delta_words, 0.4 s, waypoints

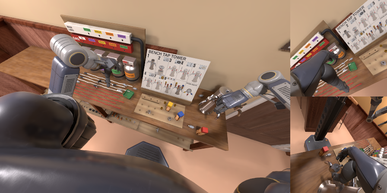R 451 528 237, 0 100 0, -95 0 -30, 46, tips 14 15 124, 23 75 125, 7 75 125, -10 40 66, -22 39 59. L -162 373 357, 0 100 0, -33 0 -94, 96, tips 15 12 123, 21 -106 124, 4 -106 125, -13 -107 122, -28 -104 102. Base. Camera 1503, 0 85 53, 100 0 0

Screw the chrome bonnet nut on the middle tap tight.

R right 10 down 3 away 2 tipaway 0 close 3t501503500i500499500m500500500r500500500l500500500 L right 1 up 1 tipaway 0 B500500500
